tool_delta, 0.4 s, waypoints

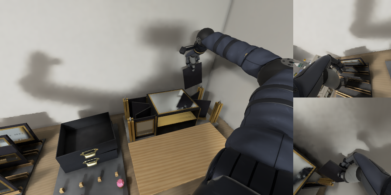R 266 304 725, 28 96 8, -26 0 96, 1, tips 15 40 125, 24 55 125, 6 56 125, -10 43 56, -22 42 51. L -537 310 303, -5 100 3, 75 6 -66, 17, tips 15 -31 125, 24 -63 126, 6 -63 126, -10 -40 66, -22 -39 59. Base. Head -43 35. Camera 609, 0 57 82, 100 0 0

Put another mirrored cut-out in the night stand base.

R505500518500500500499t501510497i499495498m499495498r500500500l500500500 L500500500500500500499i500500500m500500500r500500500l500500500 B500500500
